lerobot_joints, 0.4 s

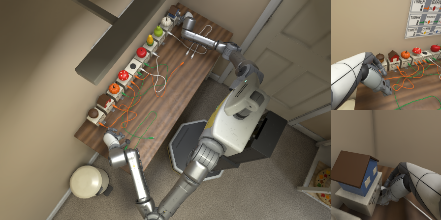R joints 20 44 -17 77 3 -72 119, 677 -622 32, 51 -1 -86, -3 -100 0, 0, tips 18 38 122, 19 59 123, 7 49 68, -11 47 60. L joints 0 69 -1 132 69 -55 53, 519 336 203, 0 -54 -84, -100 0 0, 5, tips 17 -36 122, 18 -66 124, 7 -47 80, -11 -44 72. Torso joints 767. Base. Camera 220 455 1513, 11 -27 -96, -84 -54 6
{"right_j1.pos": 19.9, "right_j2.pos": 44.3, "right_j3.pos": -16.7, "right_j4.pos": 77.4, "right_j5.pos": 3.2, "right_j6.pos": -71.6, "right_j7.pos": 118.7, "right_grip.pos": 0, "right_thumb_x.pos": 17.6, "right_thumb_y.pos": 37.9, "right_thumb_z.pos": 121.7, "right_index_x.pos": 19.4, "right_index_y.pos": 58.6, "right_index_z.pos": 122.7, "right_middle_x.pos": 7.4, "right_middle_y.pos": 48.6, "right_middle_z.pos": 67.6, "right_ring_x.pos": -10.7, "right_ring_y.pos": 47.1, "right_ring_z.pos": 60.1, "left_j1.pos": -0.2, "left_j2.pos": 68.8, "left_j3.pos": -1.2, "left_j4.pos": 132.0, "left_j5.pos": 68.8, "left_j6.pos": -55.2, "left_j7.pos": 52.6, "left_grip.pos": 5, "left_thumb_x.pos": 17.2, "left_thumb_y.pos": -35.7, "left_thumb_z.pos": 122.0, "left_index_x.pos": 18.2, "left_index_y.pos": -66.4, "left_index_z.pos": 124.0, "left_middle_x.pos": 6.7, "left_middle_y.pos": -46.8, "left_middle_z.pos": 79.7, "left_ring_x.pos": -10.7, "left_ring_y.pos": -43.7, "left_ring_z.pos": 71.5, "t1.pos": 766.7, "forward.pos": 0.0, "left.pos": 0.0, "turn_left.pos": 0.0}

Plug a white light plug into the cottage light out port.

{"right_j1.pos": 21.2, "right_j2.pos": 43.9, "right_j3.pos": -17.0, "right_j4.pos": 75.7, "right_j5.pos": 3.2, "right_j6.pos": -70.9, "right_j7.pos": 118.6, "right_grip.pos": 0, "right_thumb_x.pos": 19.7, "right_thumb_y.pos": 60.7, "right_thumb_z.pos": 111.6, "right_index_x.pos": 23.4, "right_index_y.pos": 38.6, "right_index_z.pos": 109.8, "right_middle_x.pos": 7.4, "right_middle_y.pos": 48.7, "right_middle_z.pos": 67.0, "right_ring_x.pos": -10.7, "right_ring_y.pos": 46.7, "right_ring_z.pos": 59.5, "left_j1.pos": 0.0, "left_j2.pos": 68.7, "left_j3.pos": -1.4, "left_j4.pos": 131.9, "left_j5.pos": 68.8, "left_j6.pos": -55.3, "left_j7.pos": 52.6, "left_grip.pos": 4, "left_thumb_x.pos": 17.6, "left_thumb_y.pos": -35.6, "left_thumb_z.pos": 122.0, "left_index_x.pos": 18.5, "left_index_y.pos": -65.7, "left_index_z.pos": 123.9, "left_middle_x.pos": 6.5, "left_middle_y.pos": -47.1, "left_middle_z.pos": 80.1, "left_ring_x.pos": -10.7, "left_ring_y.pos": -43.7, "left_ring_z.pos": 71.2, "t1.pos": 766.8, "forward.pos": 0.1, "left.pos": 0.0, "turn_left.pos": 0.0}
